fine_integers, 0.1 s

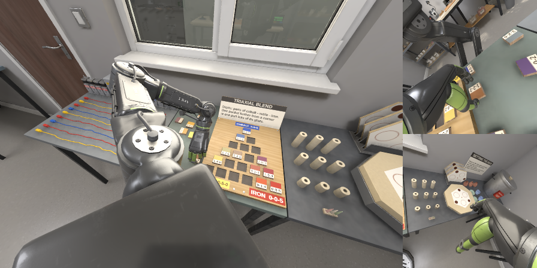R 447 -145 478, 0 0 -100, 100 0 0, 96, tips 15 -12 123, 21 106 124, 4 106 125, -13 107 122, -28 104 102. L 199 398 38, -1 -2 -100, 71 70 -2, 48, tips 15 -15 124, 24 -78 126, 7 -78 126, -10 -41 66, -22 -39 60. Base. Head 63 49. Camera 57 71 596, 30 58 -75, 89 -46 0
44727,-14456,47824,-22207,-22202,38,9600,1497,-1207,12305,2111,10565,12424,396,10632,12532,-1253,10669,12163,-2814,10436,10223,19877,39802,3821,12088,28984,-282,4750,1477,-1523,12419,2391,-7750,12552,651,-7796,12554,-970,-4056,6583,-2150,-3910,5952,0,0,0,10909,8497

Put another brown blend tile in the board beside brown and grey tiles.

44731,-14458,47822,-22208,-22202,41,9600,1492,-1200,12307,2112,10562,12425,393,10631,12533,-1256,10666,12164,-2816,10434,10224,19932,39894,3403,12216,28933,-303,4736,1468,-1552,12416,2389,-7768,12553,648,-7805,12552,-974,-4029,6521,-2160,-3913,5893,0,2,-1,10879,8496
